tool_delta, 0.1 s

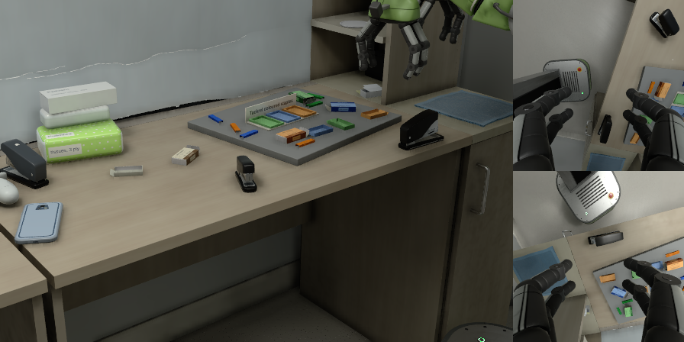R 409 379 1681, -1 100 0, -90 -1 -43, 75, tips 18 -46 147, 18 45 147, -18 45 147, -18 -45 147. L 266 375 1413, -1 100 0, -79 0 61, 80, tips 18 48 147, 18 -48 147, -18 -48 147, -18 48 147. Base. Camera 625, 0 39 92, 100 -1 0

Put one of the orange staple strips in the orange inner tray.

R499502501500500500499t500499500i500500500m500500500r500500500 L501503501500500500499t500500500i500500500m500500500r500500500 B531514487
